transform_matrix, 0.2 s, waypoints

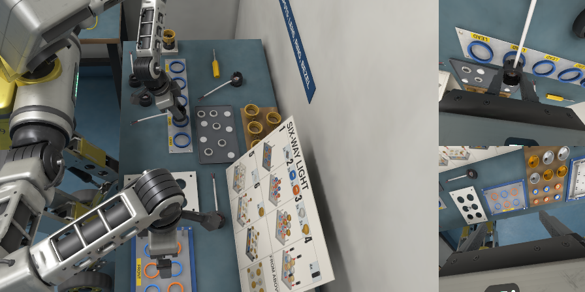R 301 -390 311, 0 0 -100, 0 -100 0, 110. L 355 137 62, 41 1 -91, -3 100 0, 34. Base. Camera 318 -680 1081, 12 55 -83, 99 -11 7
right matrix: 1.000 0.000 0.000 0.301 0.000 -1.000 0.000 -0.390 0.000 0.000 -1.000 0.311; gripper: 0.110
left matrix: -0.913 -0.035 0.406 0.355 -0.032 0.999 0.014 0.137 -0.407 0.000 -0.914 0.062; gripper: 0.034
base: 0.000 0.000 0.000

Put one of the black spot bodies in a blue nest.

left matrix: -0.913 0.003 0.407 0.357 0.003 1.000 0.000 0.138 -0.407 0.001 -0.913 0.059; gripper: 0.024
